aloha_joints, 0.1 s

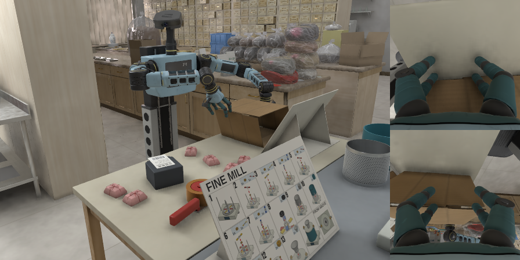R joints 91 39 -90 95 -69 68 45, 487 -44 973, -4 49 -87, -99 -11 -1, 70, tips 19 -43 131, 19 43 131, -19 43 131, -19 -44 130. L joints 65 63 -78 93 -100 79 25, 479 337 816, 0 -4 -100, 100 -8 0, 70, tips 19 43 131, 19 -43 131, -19 -43 131, -19 43 131. Torso joints 667. Base. Camera 1522 -1144 1396, -71 63 -33, 67 74 -3
[1.130, 1.107, -1.365, 1.626, -1.741, 1.374, 0.434, 0.63, 0.019, 0.043, 0.131, 0.019, -0.043, 0.131, -0.019, -0.043, 0.131, -0.019, 0.043, 0.131, 1.593, 0.686, -1.568, 1.656, -1.209, 1.195, 0.791, 0.62, 0.019, -0.043, 0.131, 0.019, 0.043, 0.131, -0.019, 0.043, 0.131, -0.019, -0.044, 0.130, 0.667, 0.000, 0.000, 0.000]

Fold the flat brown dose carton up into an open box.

[1.090, 1.147, -1.310, 1.548, -1.544, 1.320, 0.259, 0.63, 0.019, 0.044, 0.131, 0.019, -0.043, 0.131, -0.019, -0.043, 0.131, -0.019, 0.044, 0.131, 1.505, 0.611, -1.517, 1.603, -1.142, 1.085, 0.754, 0.62, 0.019, -0.043, 0.131, 0.019, 0.042, 0.131, -0.019, 0.042, 0.131, -0.019, -0.043, 0.132, 0.667, 0.000, 0.000, 0.000]
